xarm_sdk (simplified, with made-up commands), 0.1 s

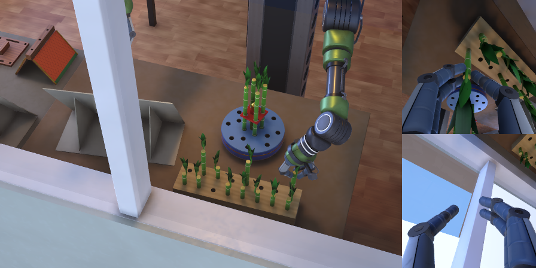R 694 -249 549, 64 11 -76, -53 79 -32, 34, tips 0 -26 146, 12 25 147, -12 25 147. L 634 275 182, -13 -11 -98, 64 -77 0, 6, tips 0 11 145, 12 -13 147, -12 -11 146. Base. Camera 1700 464 1602, -59 -27 -76, -39 92 -2
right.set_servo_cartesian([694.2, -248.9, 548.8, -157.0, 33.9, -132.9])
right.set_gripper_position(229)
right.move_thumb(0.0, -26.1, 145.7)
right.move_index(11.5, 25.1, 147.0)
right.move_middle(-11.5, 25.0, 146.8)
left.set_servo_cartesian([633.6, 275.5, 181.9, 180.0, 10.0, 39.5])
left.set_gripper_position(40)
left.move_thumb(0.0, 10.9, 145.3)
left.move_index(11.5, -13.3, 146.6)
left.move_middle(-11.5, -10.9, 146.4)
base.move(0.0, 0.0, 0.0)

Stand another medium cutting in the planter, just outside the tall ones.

right.set_servo_cartesian([694.3, -248.9, 548.8, -157.0, 33.9, -133.0])
right.set_gripper_position(230)
right.move_thumb(0.0, -26.2, 145.6)
right.move_index(11.5, 25.2, 146.9)
right.move_middle(-11.5, 25.1, 146.8)
left.set_servo_cartesian([632.6, 273.9, 188.7, 180.0, 10.1, 39.5])
left.set_gripper_position(0)
left.move_thumb(0.0, 8.8, 144.4)
left.move_index(11.5, -10.8, 145.5)
left.move_middle(-11.5, -9.3, 145.8)
base.move(0.1, 0.0, 0.0)
